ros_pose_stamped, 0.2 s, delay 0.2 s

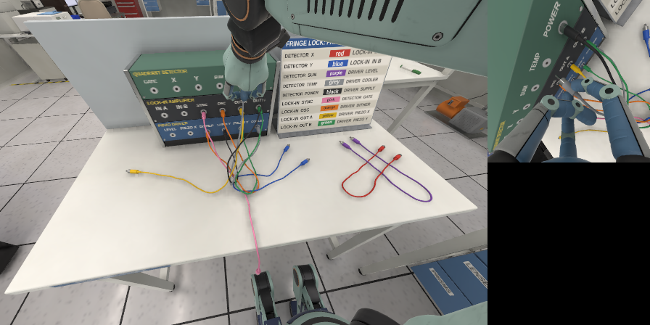R 510 141 1078, 61 0 -79, -79 0 -61, 20, tips 0 29 108, 12 6 145, -10 4 144. Base. Head -9 49. Camera 97 198 1276, 65 -10 -75, -15 -99 0
pose: {position: {x: 0.5099, y: 0.1410, z: 1.0775}, orientation: {x: -0.671, y: 0.669, z: -0.227, w: 0.226}}
gripper: {position: 0.0199}
thumb: {thumb_x: 0.0000, thumb_y: 0.0292, thumb_z: 0.1081}
index: {index_x: 0.0124, index_y: 0.0055, index_z: 0.1448}
middle: {middle_x: -0.0103, middle_y: 0.0041, middle_z: 0.1441}
base: {forward: 0.0000, left: 0.0000, turn_left: 0.000}
head: {pan: -0.150, tilt: 0.851}

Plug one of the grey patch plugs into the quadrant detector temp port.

pose: {position: {x: 0.5147, y: 0.1402, z: 1.0768}, orientation: {x: -0.668, y: 0.669, z: -0.231, w: 0.228}}
gripper: {position: 0.0048}
thumb: {thumb_x: 0.0000, thumb_y: 0.0293, thumb_z: 0.1087}
index: {index_x: -0.0007, index_y: 0.0034, index_z: 0.1383}
middle: {middle_x: 0.0018, middle_y: 0.0046, middle_z: 0.1388}
base: {forward: 0.0001, left: 0.0000, turn_left: 0.000}
head: {pan: -0.153, tilt: 0.851}
